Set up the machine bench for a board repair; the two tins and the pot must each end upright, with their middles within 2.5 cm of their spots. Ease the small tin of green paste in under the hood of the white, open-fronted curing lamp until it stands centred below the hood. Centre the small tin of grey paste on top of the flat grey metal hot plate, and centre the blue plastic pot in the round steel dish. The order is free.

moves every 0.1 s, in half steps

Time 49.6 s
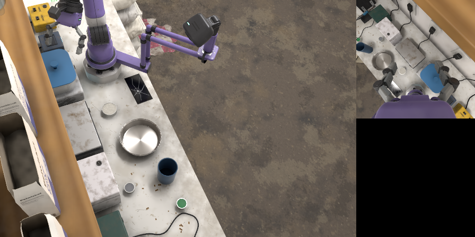C560 R430715425480578441404496527082

hold
R504506491501492506500
R514514479505480513500
R523522467508460527500
R529528457511440542500
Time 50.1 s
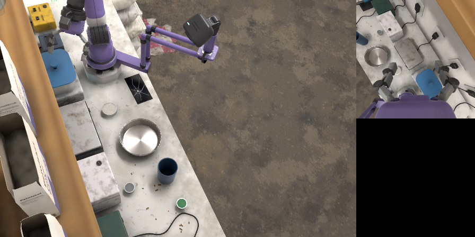C560 R434718419481578440402479504082

R534532454515424553500
R536532453518414563500
R537532455517408566500
R538532457517408566500
R538532457516410567500
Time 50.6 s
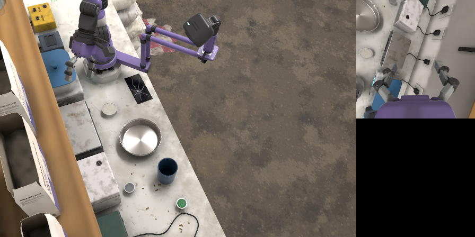C560 R444728406484578439459439433082

R539534458516408567500
R542534459516408567500
R543532461515410565500
R544534463513408566500
R544534465512408564500
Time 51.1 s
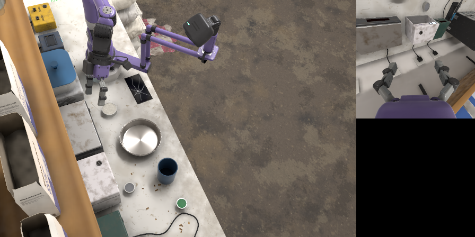C560 R455737395488578438561457434082

R544534465512408564500
R547534465510408565500
R548534467508408566500
R549534469508408566500
R549534469508408564500
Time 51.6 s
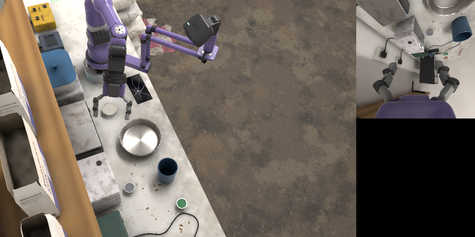C560 R468747386493578438598516509082

R550536471508408564500
R549534473508408564500
R549534473506408565500
R552536474505406563500
R553536476504406562500
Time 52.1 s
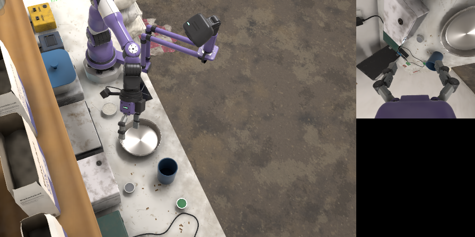C560 R482757378499580440531557576082

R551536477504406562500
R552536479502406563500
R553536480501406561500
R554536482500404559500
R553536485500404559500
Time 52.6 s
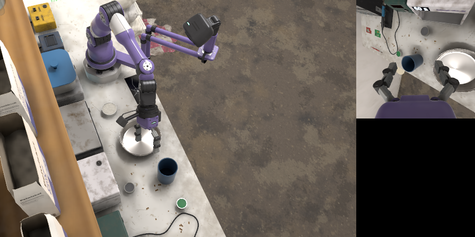C560 R497767372504582443431543558082

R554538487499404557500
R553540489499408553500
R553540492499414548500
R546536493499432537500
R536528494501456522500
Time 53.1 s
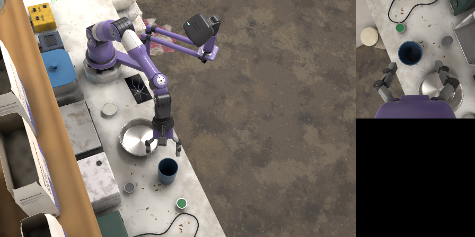C560 R510778370508585448401503490082

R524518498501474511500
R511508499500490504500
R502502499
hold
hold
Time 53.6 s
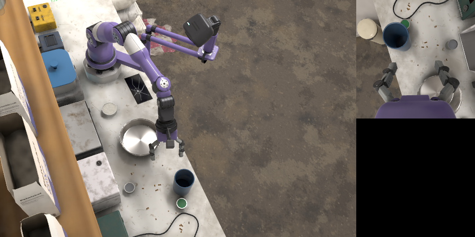C560 R512779370509586449402500483082

R502500499
R513500491497498499500
R527498479494496497500
R543498470492492493500
R552500465489490492500
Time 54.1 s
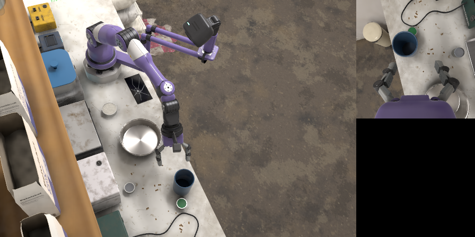C560 R519779364514583446402502478082

R545500469490492494500
R531498478491494496500
R518500490
hold
hold
hold
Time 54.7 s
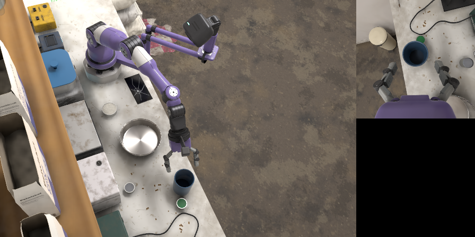C560 R525779361517580442403503475082

R501516490
R506534481
R507546476
R509550475
R507540480
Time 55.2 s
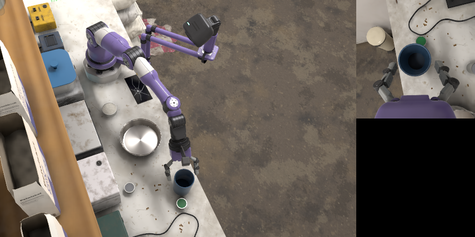C560 R527788356517580443403503475082

R505526488
R502512495
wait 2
R500500500500500500460
R500500500500500500460
R500500500500500500460
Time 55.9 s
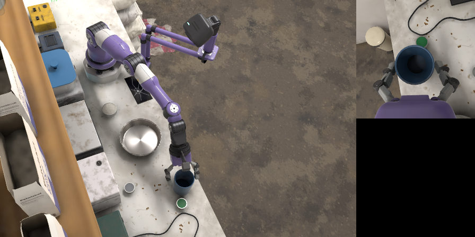C560 R527792354517580442403503475082

hold
hold
R500500500500500500460
R500502500500500500490
R500502500500500500490
R500500500500500500490
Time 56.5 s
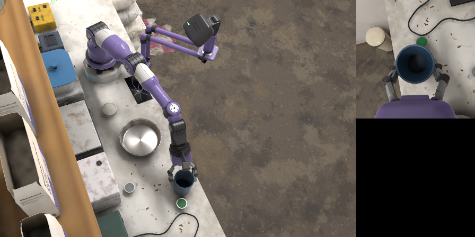C560 R527792354517580442403503475065

R499488503
R498472508
R498456513
R496446514
R495454512
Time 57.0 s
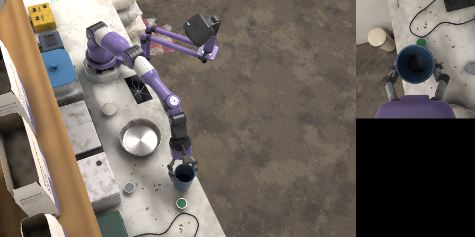C560 R527783356518579442403503475064

R498468508
R498484505
hold
hold
R490496510
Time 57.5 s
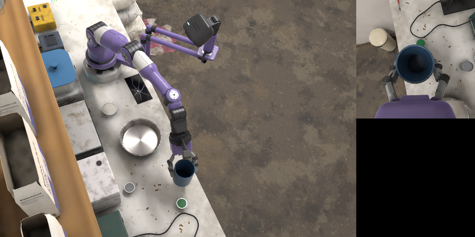C560 R526778358517580442403503475064

R475490525500498500500
R459486543
R446486556503496501500
R438488566
R433490570503498501500
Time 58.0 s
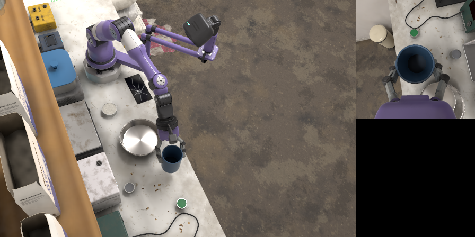C560 R514775370520579442404504472064

R432494571
R432498571501498502500
R432504571
R434512568
R445526555
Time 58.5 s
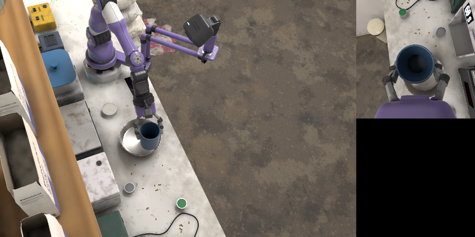C560 R495775390521579442404504471064

R460538540503500501500
R477548524
R489552513
R496540505
R498524501500500500517
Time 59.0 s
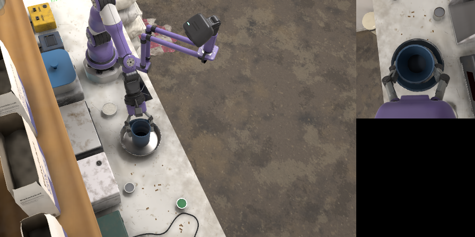C560 R489787396520580443404504471065

R498512501
R500504500
hold
hold
hold
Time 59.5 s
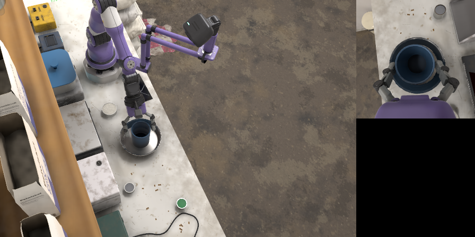C560 R489789396520580443404504471082

hold
hold
R498484508
R494464515
R492446515
R492436514501502502478
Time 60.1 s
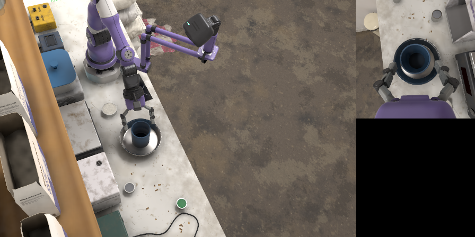C560 R488779400520580443404503471082

R492438493503508501500
R492446464503514501500
R492460434505518502500
R492476413506522503500
R491500407505524504500
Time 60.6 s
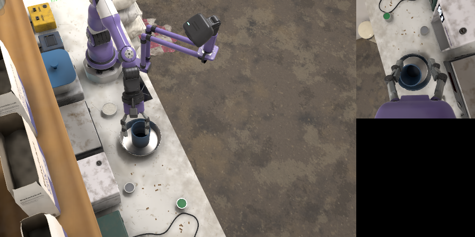C560 R486768384509583445401502487059

R491524407504524503500
R491548416505520502500
R491562425505518502500
R494566435503516501500
R496564447501512502500
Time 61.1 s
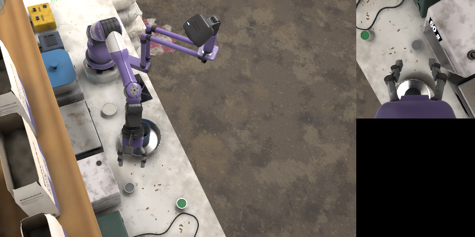C560 R483783363498587450400501505060

R498550462501508502500
R498534476500506500500
R499518489
hold
R500500500
hold
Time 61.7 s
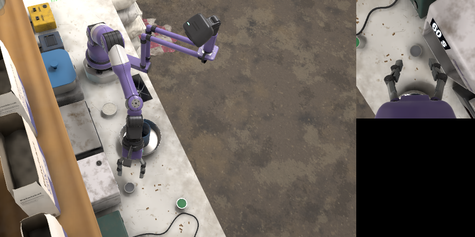C560 R483790358496587450400500508060

R499502498
R500516491
R499530482
R498540476
R497544474
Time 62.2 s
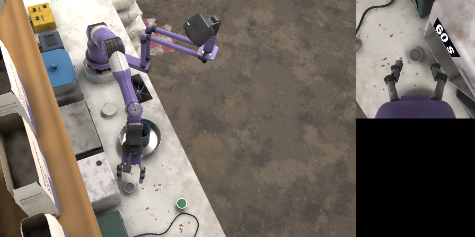C560 R483796355496587450400500508060

R497534479
R500522487
R501510493
hold
hold
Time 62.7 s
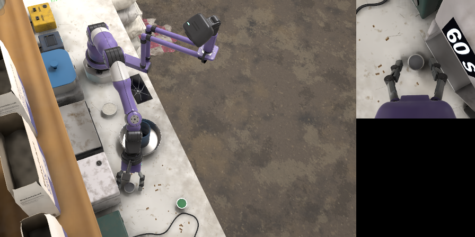C560 R482801351496587450400500508060

R500500500500500500460
R500502500500500500460
R500502500500500500460
hold
hold
R500500500500500500460
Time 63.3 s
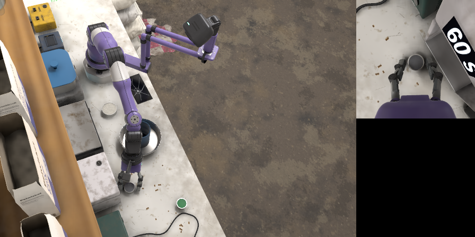C560 R482801351496587450400500508038

R500500500500500500461
hold
R499498503
R500490504
R501478506
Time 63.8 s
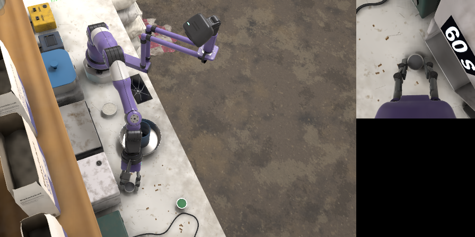C560 R482800352496587450400500508034

R502466512
R501460515
R499466512
R500478509
R500490504
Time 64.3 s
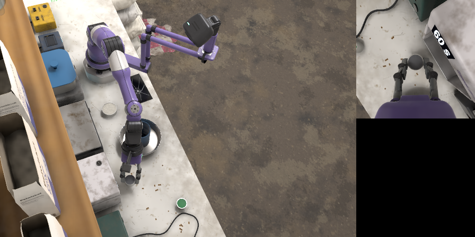C560 R483792355496587450400500508034

R500496500
hold
hold
R502484512
R502466529500502500500
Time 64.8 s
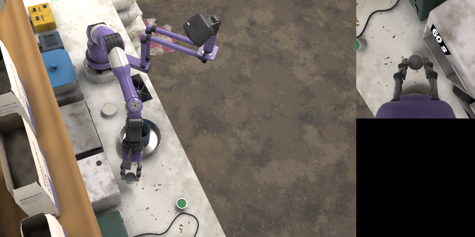C560 R483789357496586450400501508034

R498450547501504502500
R490440562501506502500
R473438572500506500500
R455446577503508501500
R438460575503510501500
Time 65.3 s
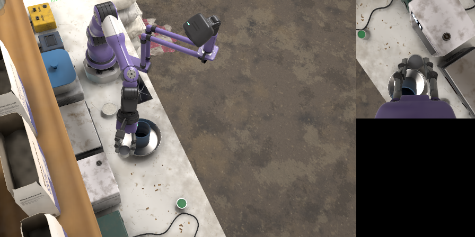C560 R476773376493586450401500514034

R424476571503510501500
R413492563503512501500
R406504558501514502500
R403512552501516502500
R403516548503518501500
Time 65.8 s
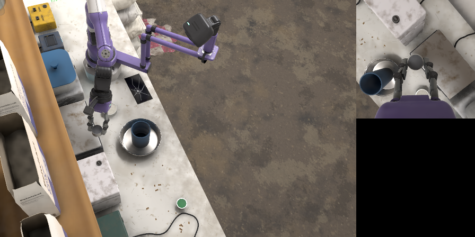C560 R451773392487586451403501526034

R405516547503518501500
R412520543501518502500
R435532531501516502500
R462540518501510502500
R482536510
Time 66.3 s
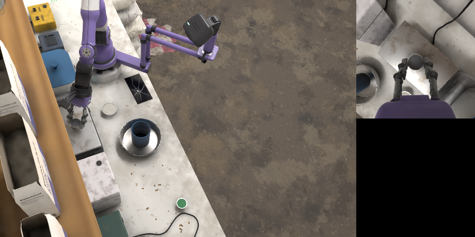C560 R434781401481587454407500538034

R494526506500502500525
R499514503
R500506500
hold
hold
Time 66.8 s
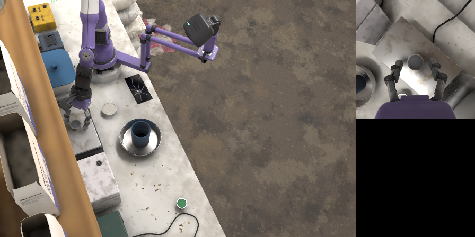C560 R433784401481587454408500538059

hold
hold
hold
R505484509
R511468517
R524460514498494501500
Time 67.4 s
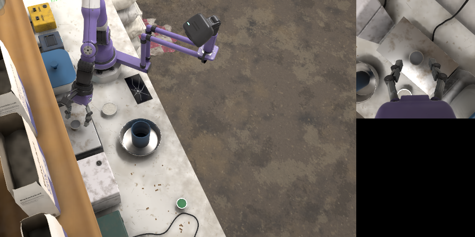C560 R435779403481586453407500538059

R539460504496488502500
R558470480492480502500
R573482458490474503500
R582490446489470501500
R585492443487470500500
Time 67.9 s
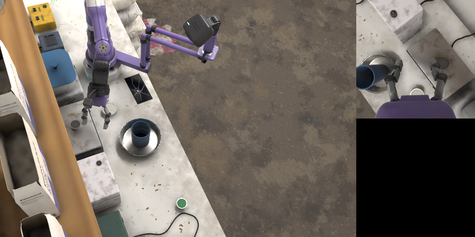C560 R454773394491582443401500516059

R587492442486474499500
R588496441486476499500
R588502441486476499500
R587506442485478497500
R587510442485482497500
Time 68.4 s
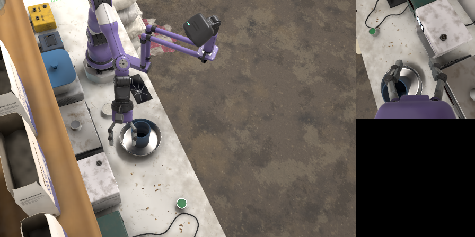C560 R478773377504573432400501495059

R586512444485484497500
R586518444486484496500
R585522443486484496500
R582528446485486494500
R582530446485488494500
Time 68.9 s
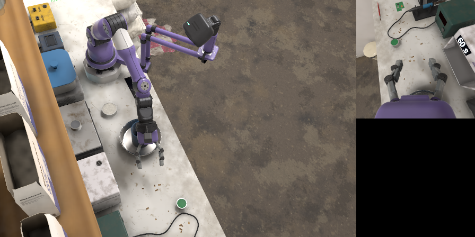C560 R503780360517563424402503481059

R581532447486490496500
R579536448486490496500
R575534450485490494500
R566530458488492495500
R549524469491494496500
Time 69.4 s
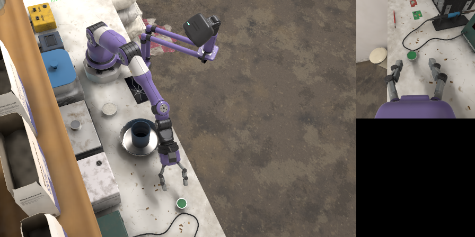C560 R521789348524555420404504474059

R534516479494496497500
R517506489
hold
hold
R503516489
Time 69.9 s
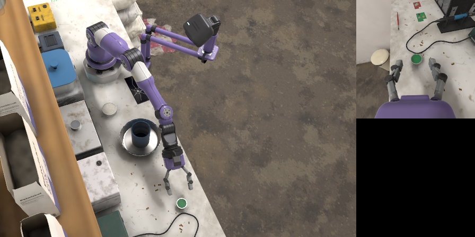C560 R524790346525553419404504473059

R506534481
R507544476
R507544476
R506536481
R504522486497498499500
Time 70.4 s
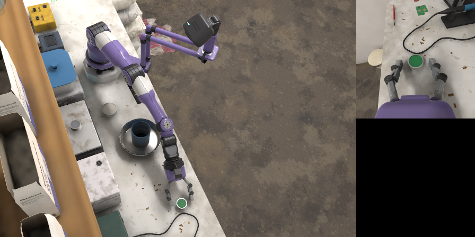C560 R526801340526553419404504472059

R502512492
R501504497500500500500
hold
R501500502500500500460
R501500502500500500460
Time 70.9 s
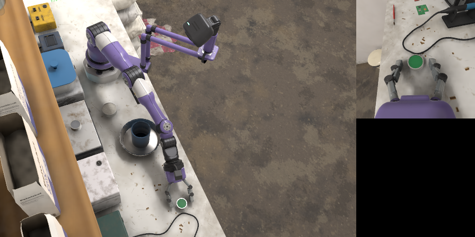C560 R526801339526553419404504472059

R500500500500500500460
hold
R500500500500500500460
R500502500500500500490
R500500500500500500490
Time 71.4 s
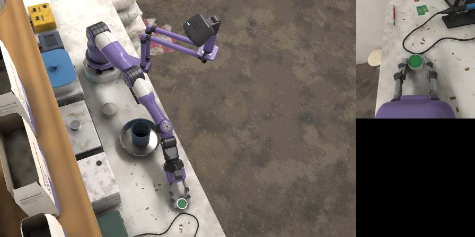C560 R526801339526553419404504472034

R497490504500500500490
R498478508
R498466513
R494462515
R495466512
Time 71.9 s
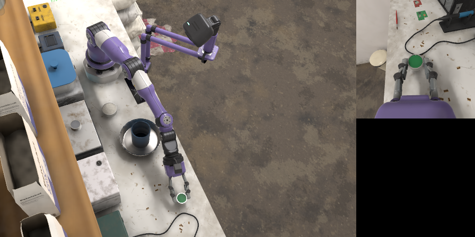C560 R525794342526552419404504472034

R498476508
R499488503
R500496500
hold
hold
R481494506500512500500
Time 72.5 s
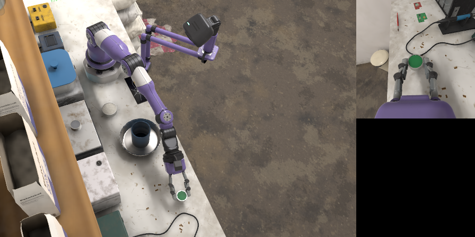C560 R525792343526553419404504472034

R460488510500524500500
R449490514500530500500
R441494516500536500500
R438496515501538502500
R438498515501538502500
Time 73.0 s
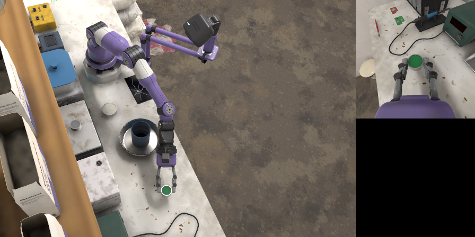C560 R511789347502553415400504501034

R439502517500540500500
R440504519500540500500
R440506519500538500500
R439508517500538500500
R439508517500540500500
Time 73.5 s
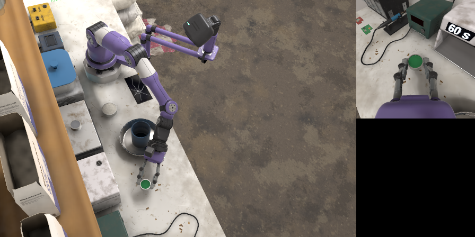C560 R494790352472553420407505536034

R440510519500540500500
R441510521501538502500
R440512519501538502500
R437514514500536500500
R435518506500534500500
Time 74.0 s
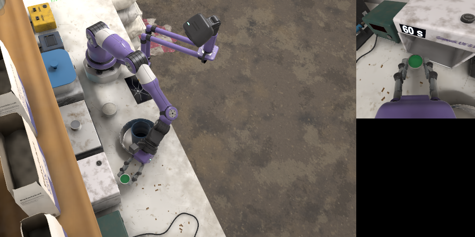C560 R477793356445553435425505566034

R435520494500528500500
R440520485500520500500
R447518481500514500500
R456516481500510500500
R469514485
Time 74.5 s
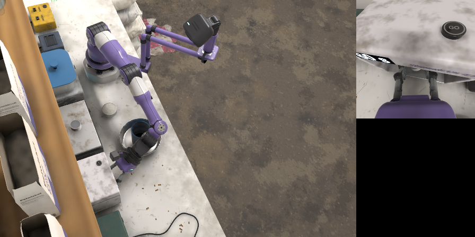C560 R461799353434553447439505579034

R481510490500500500518
R491506496
hold
R500502500
hold
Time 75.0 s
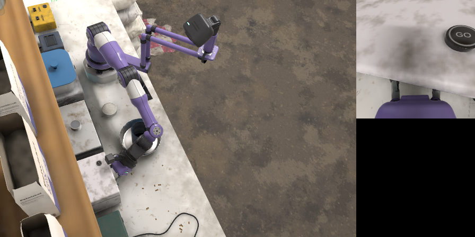C560 R459800352434553447439505579052

hold
hold
hold
R512494509
R527488520
R540480524500496500500
